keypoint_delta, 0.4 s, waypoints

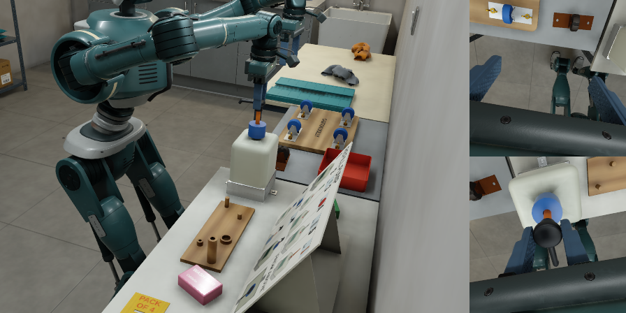R 96 435 1172, 0 100 1, -32 1 -95, 32. L 199 375 1439, 0 100 0, -40 0 -92, 110. Base. Camera 707, 3 46 89, 100 -7 0

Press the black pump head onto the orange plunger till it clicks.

R500514500497500492503500508 L500500500 B500500500
